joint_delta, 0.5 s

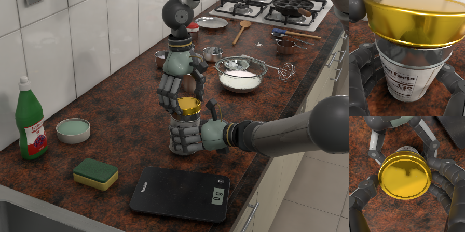R joints 136 -5 136 107 47 37 154, 482 -390 1054, -6 13 -99, 92 38 -1, 78, tips 0 -51 145, 23 38 146, 0 45 147, -23 40 147. L joints 87 -20 -129 82 11 -42 -160, 481 -387 970, 51 -80 -31, -84 -54 -1, 70, tips 0 49 145, 23 -37 147, 0 -38 146, -23 -38 146. Torso joints 770. Camera 878 650 1657, -29 -82 -50, -95 32 2

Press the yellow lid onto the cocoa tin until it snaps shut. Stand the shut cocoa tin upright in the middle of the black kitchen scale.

R502432499562449413524485t500537493i500482496m500474496r500479496 L498498501496498501501485t500463493i500519497m500522496r500521496
